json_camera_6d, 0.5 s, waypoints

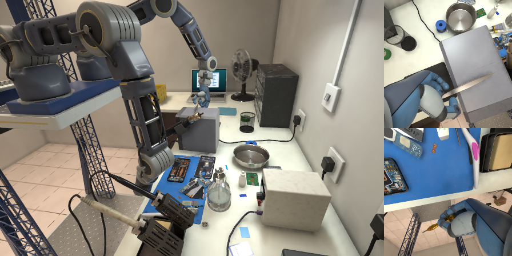R -180 188 666, -43 -3 90, -15 99 -4, 0, tips 20 36 102, 20 49 106, 4 41 103, -9 32 50. L 23 -108 942, -69 72 2, -68 -64 -36, 14, tips 14 -21 90, 14 -58 92, 5 -37 62, -8 -34 56. Camera 516, -6 -89 -45
{"right": {"position": [-0.180, 0.188, 0.666], "rotation": [0.892, 0.157, 0.424, -0.154, 0.987, -0.042], "gripper": 0.000, "thumb": [0.020, 0.036, 0.102], "index": [0.020, 0.049, 0.106], "middle": [0.004, 0.041, 0.103], "ring": [-0.009, 0.032, 0.050]}, "left": {"position": [0.023, -0.108, 0.942], "rotation": [0.245, 0.261, -0.934, -0.681, -0.639, -0.358], "gripper": 0.014, "thumb": [0.014, -0.021, 0.090], "index": [0.014, -0.058, 0.092], "middle": [0.005, -0.037, 0.062], "ring": [-0.008, -0.034, 0.056]}}

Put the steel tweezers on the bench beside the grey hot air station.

{"right": {"position": [-0.180, 0.188, 0.666], "rotation": [0.892, 0.157, 0.424, -0.154, 0.987, -0.041], "gripper": 0.000, "thumb": [0.016, 0.041, 0.100], "index": [0.019, 0.041, 0.103], "middle": [0.005, 0.041, 0.103], "ring": [-0.009, 0.032, 0.050]}, "left": {"position": [0.021, -0.111, 0.941], "rotation": [0.280, 0.518, -0.808, -0.210, -0.788, -0.578], "gripper": 0.014, "thumb": [0.014, -0.021, 0.090], "index": [0.014, -0.057, 0.092], "middle": [0.005, -0.037, 0.062], "ring": [-0.009, -0.034, 0.055]}}
